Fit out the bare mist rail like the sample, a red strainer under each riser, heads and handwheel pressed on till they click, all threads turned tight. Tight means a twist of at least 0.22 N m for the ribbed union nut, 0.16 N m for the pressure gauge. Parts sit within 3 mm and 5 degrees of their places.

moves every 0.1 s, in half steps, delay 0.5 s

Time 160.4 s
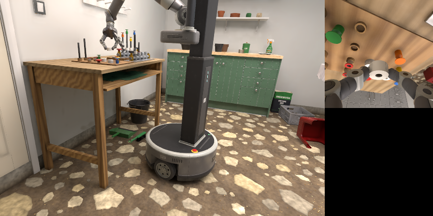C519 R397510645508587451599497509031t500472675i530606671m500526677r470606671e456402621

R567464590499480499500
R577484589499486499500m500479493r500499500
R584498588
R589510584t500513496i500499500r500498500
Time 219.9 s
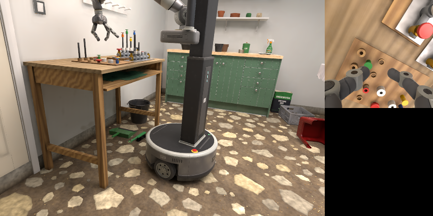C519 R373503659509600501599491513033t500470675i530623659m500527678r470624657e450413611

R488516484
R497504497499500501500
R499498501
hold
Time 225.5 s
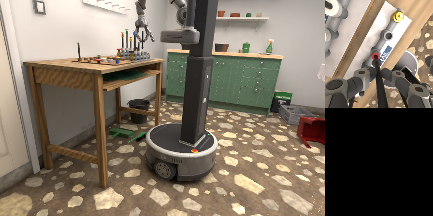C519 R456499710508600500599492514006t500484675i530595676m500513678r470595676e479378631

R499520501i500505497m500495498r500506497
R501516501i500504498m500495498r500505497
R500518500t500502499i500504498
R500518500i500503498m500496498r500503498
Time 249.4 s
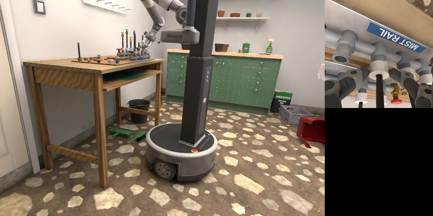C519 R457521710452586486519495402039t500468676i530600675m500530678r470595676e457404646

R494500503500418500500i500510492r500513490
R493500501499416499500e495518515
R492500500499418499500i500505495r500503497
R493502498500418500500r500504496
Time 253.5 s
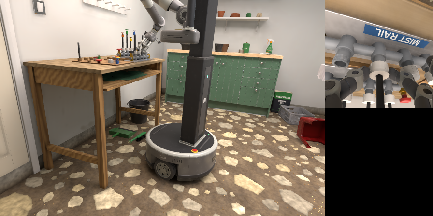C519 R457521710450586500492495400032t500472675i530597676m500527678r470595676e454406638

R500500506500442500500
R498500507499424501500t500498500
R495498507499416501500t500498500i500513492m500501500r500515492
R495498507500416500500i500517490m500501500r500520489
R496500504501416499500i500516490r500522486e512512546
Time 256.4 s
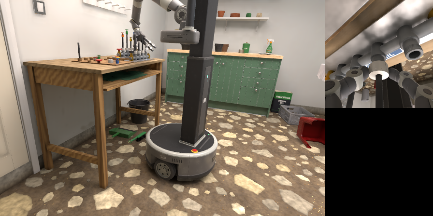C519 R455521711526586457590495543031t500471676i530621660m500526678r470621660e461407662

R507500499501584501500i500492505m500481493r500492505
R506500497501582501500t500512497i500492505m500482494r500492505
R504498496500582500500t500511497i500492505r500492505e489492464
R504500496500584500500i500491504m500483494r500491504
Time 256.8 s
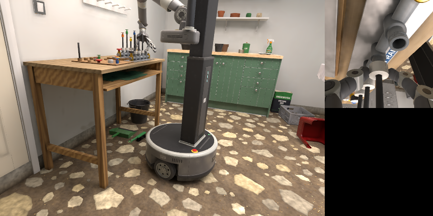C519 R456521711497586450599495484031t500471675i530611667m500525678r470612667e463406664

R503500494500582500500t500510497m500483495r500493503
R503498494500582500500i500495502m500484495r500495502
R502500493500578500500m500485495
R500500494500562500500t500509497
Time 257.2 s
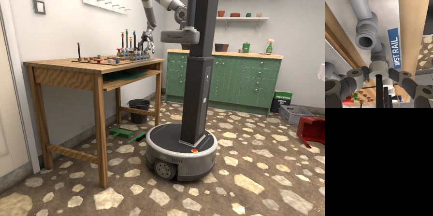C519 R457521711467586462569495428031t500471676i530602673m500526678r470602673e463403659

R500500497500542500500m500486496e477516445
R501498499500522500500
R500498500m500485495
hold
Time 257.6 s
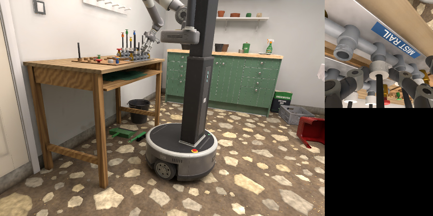C519 R457521710451586489513495401031t500471676i530595676m500526678r470595676e458403645

hold
Rt500505499m500492498
R500500500500498500500t500500501m500500501
R500500503500482500500t500498500m500501500
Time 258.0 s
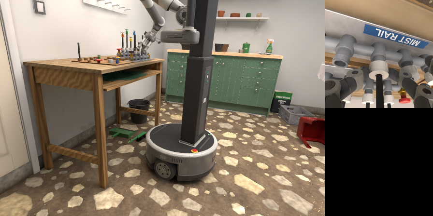C519 R457521710450586500492495400032t500471675i530594676m500526678r470595676e455405638

R500500503500462500500t500497500m500503500
R498500504500442500500t500496499m500504499
R498500507500426500500
R497500508500418500500
R497500506500416500500i500514493r500514493
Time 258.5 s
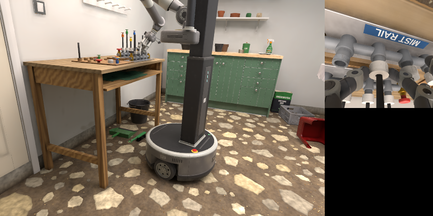C519 R457521710450587498495495400034t500470676i530594676m500527679r470595676e455405640

R496500504500416500500i500517491r500520489
R493500504500416500500i500517490r500520488
R493500504499416499500t500500501i500516489r500516489e500518527
R493500501499418499500i500514490r500511491e494520517
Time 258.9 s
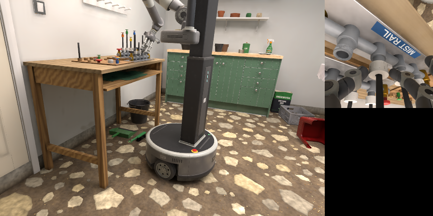C519 R457521710456587476542495409041t500467675i530594676m500531678r470595676e461402655

R494500500500418500500i500510492r500507494
R493500498500416500500i500505495
R493500498500418500500r500502498
R493500495500422500500
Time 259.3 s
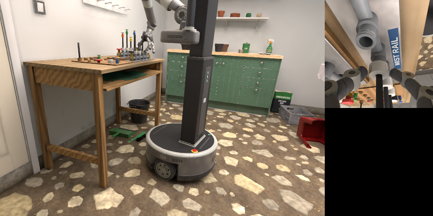C519 R456521711480587454589496454042t500466675i530611667m500532678r470615665e464404663

R496500496500438500500r500501499
R497500497501458499500i500501500
R499500501501478499500
R500500500
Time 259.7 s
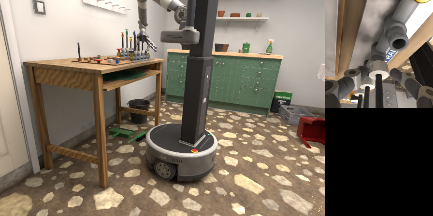C519 R455521711512586451598495517042t500466676i530623658m500532678r470623658e462407664

hold
hold
Rt500505500m500496500
R500500500500502500500t500506500m500495500
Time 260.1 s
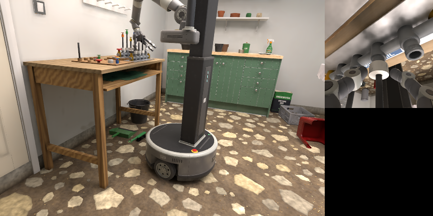C519 R455521711531586461583495556042t500466676i530625656m500532678r470624657e461407660

hold
R500500500500504500500t500503499m500497499
R501500501500518500500t500509497i500497502m500487496r500496504
R503500503500536500500t500515495i500493506m500477492r500493506
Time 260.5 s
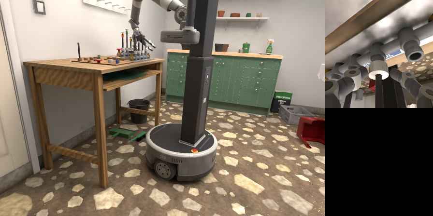C519 R455521711532586461582495556042t500466676i530625657m500532678r470624657e461407660

R506500503500558500500t500517494i500493506m500474490r500493506
R507500502500576500500t500517494i500492506r500492506
R507498502499582501500t500516495i500492506m500476492r500492506
R507498502499582501500i500492506m500477492r500492506e507492502
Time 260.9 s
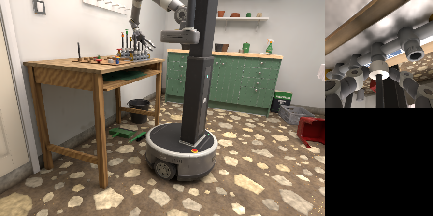C519 R455521711530586460584495553034t500471676i530625657m500528678r470624657e461407661

R508500500500584500500t500515495i500492505m500478492r500492505
R507498499501584499500i500492505m500479493r500492505
R507498496500584500500t500514496i500493504r500492505
R507500496501584501500t500513496i500493504m500480493r500492505
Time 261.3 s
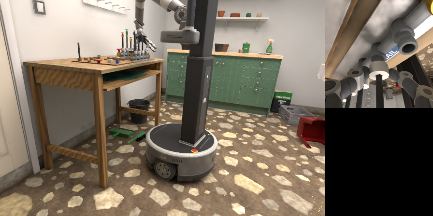C519 R455522711509586450600495508031t500472675i530615665m500526677r470616664e464406665

R506500495500582500500i500494503r500494503
R505498493500582500500i500495502m500481494r500497501
R503500494500582500500t500513496i500496502r500498500e472504431
R503500494500578500500t500512496i500496502r500497501
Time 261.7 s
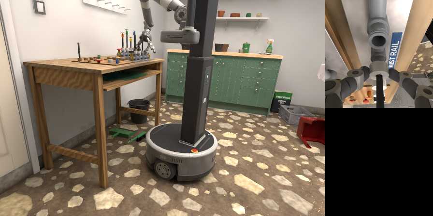C519 R456522711477586455584495446031t500472675i530606671m500526677r470606671e464403661

R502498496501562499500i500496502m500482494r500496502
R500498497501542499500i500497501
R501500499500522500500
hold
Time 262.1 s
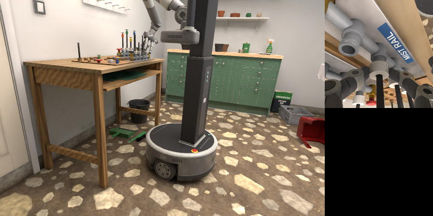C519 R457522710454586478534495406031t500472676i530599675m500526678r470599675e459402650

hold
R500498500t500509498m500486496
R500498500500498500500t500503499m500495499
R500500503500482500500t500499500m500501500
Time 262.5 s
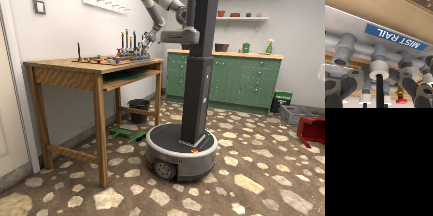C519 R457522710450587499493495400031t500472676i530595676m500526678r470595676e455405638

R500500503500462500500t500498500m500502500
R500500506500440500500t500497500m500503500
R497500506500424500500t500497500m500503500
R495500507500418500500
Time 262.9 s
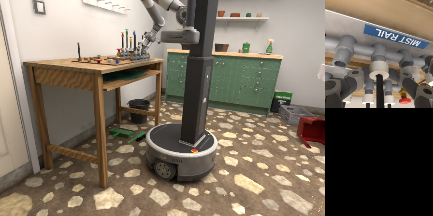C519 R457522710450586500492495400031t500472676i530594676m500526678r470595676e455405638

R495500507500416500500t500498500i500510495r500510495
R496498504499416499500i500517491r500517491
R496498504499416499500i500517490r500521487e506516536
R494500503500418500500t500499500i500516489r500518487
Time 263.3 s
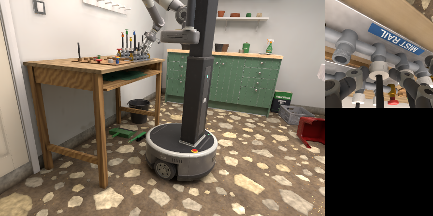C519 R457522710453587483527496404037t500469676i530594676m500530678r470595676e460402651

R493502501500418500500i500514489
R493500501500416500500r500508493
R492500500500418500500i500507495r500505496
R493500498500418500500
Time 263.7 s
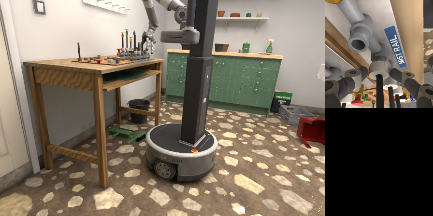C519 R456521711473587458580495440041t500467676i530606671m500531678r470607670e464403662

R493500495500422500500i500502499
R496500496501438499500
R497500497501458499500
R499500499500478500500
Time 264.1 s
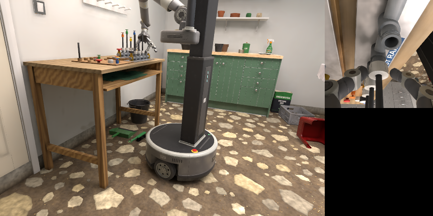C519 R456521711504587450600496501042t500466676i530621659m500531678r470622659e463406665

hold
R500500500i500501499
hold
Rt500504500m500496500
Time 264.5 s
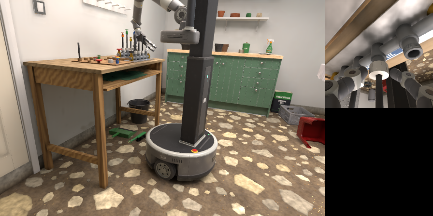C519 R455522711529587459586495551042t500466676i530624658m500531678r470625657e461406661

Rt500505500m500495500
R500500500500502500500t500505500m500495500
Rt500503499i500501499m500496499
R500500500500504500500t500509497i500498501m500486495r500497503
R501500501500518500500t500516495i500495504m500475491r500493506
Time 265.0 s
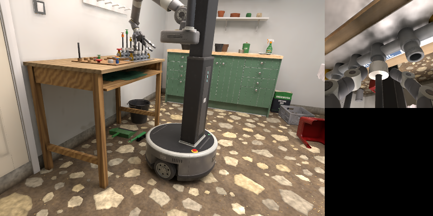C519 R455522711531587461582495556041t500467676i530623658m500531678r470624657e461406661

R504500502500536500500t500518494i500492506m500473490r500493506
R504498502500558500500t500518494i500494505m500472490r500492506
R506498503500576500500i500496503m500473490r500492506
R507498502500582500500t500517495i500498501m500475491r500492506e508496512
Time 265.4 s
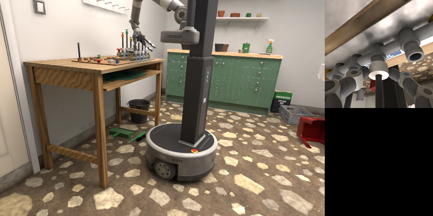C519 R455522711531587461583495555033t500470676i530622660m500527678r470624658e461407661

R508498500500584500500t500515495m500476491r500492505
R507500499500584500500t500514495i500498501m500478492r500492505
R507498499500584500500t500513496i500495503m500479493
R507498496500584500500i500494504m500480493r500493504
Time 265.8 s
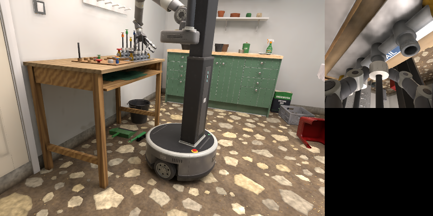C519 R455522711512587452599495516031t500472675i530611668m500526677r470614665e463406665

R506500495500582500500
R506500495500582500500t500512496m500481493e483494455
R505498493500584500500i500500499m500481494r500497501e477498442
R502500493500582500500i500501499e473502432
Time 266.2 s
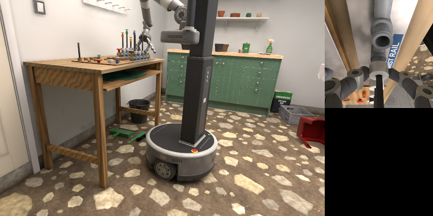C519 R456522711480586454588495453031t500472675i530608670m500526678r470605671e464404663

R502500493500578500500i500500499m500482494r500497501
R500498494500562500500i500496502r500496501
R500498497501542499500
R501498499500522500500i500494503r500498501
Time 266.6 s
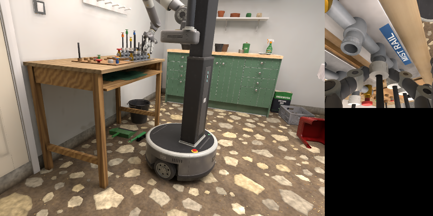C519 R457522710456586475541495409031t500472675i530603673m500526678r470600674e461402653

hold
hold
R500498500
Rt500509498i500499500m500486496
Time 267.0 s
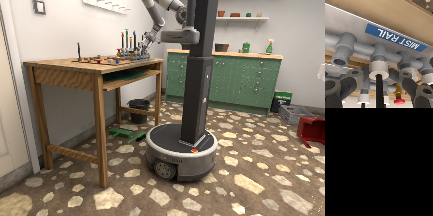C519 R457522710450587498494495400031t500472675i530600674m500526678r470595676e456404639

Rt500503499m500495499
R500500500500498500500t500499500i500501500m500501500
R500500503500482500500t500498500m500502500
R500500503500464500500t500497500m500503500
R498500504500442500500t500497500m500503500
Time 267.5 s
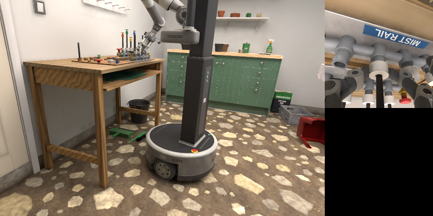C519 R457522710450586500492495400032t500471676i530596676m500526678r470595676e456404639

R498500507500424500500r500501500
R497500508500418500500i500501499r500502499
R495500507500418500500i500514492r500515491
R496498504500416500500t500499500i500520487m500501500r500517490
R494498503500416500500i500520487r500516490e506516536
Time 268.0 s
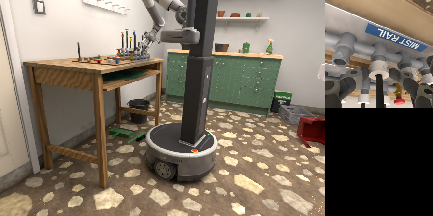C519 R457522710451586490511495401038t500468676i530597676m500529678r470595676e459402647

R493500504499418499500i500514490r500513491
R493502501499418499500i500509493r500511492
R496500501500418500500i500505496r500509494
R494500500500422500500r500506495
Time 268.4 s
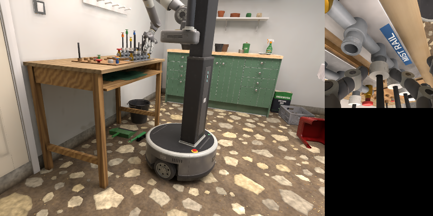C519 R456522711466586463568496427041t500467676i530604672m500531678r470603672e464402661

R494500500500438500500r500503497
R496500498500458500500i500502498
R499500499500480500500
hold
